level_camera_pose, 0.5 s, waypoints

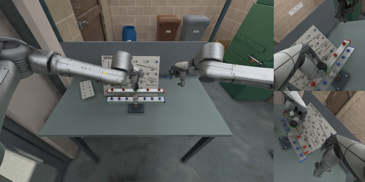R 215 408 484, 0 100 0, -47 0 88, 28, tips 15 20 122, 17 82 123, 6 47 80, -11 43 71. L -8 441 496, 0 100 -1, -35 -1 -94, 17, tips 15 -27 134, 17 -72 135, 7 -49 68, -11 -46 60. Base. Head -1 45. Camera 652, 0 71 71, 100 0 0
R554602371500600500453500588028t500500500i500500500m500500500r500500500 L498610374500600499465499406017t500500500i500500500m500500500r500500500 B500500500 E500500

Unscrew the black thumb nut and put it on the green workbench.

R554602371500600500454500589029t500499500r500500501 L498610374500600500554500416003t500496499i500504499
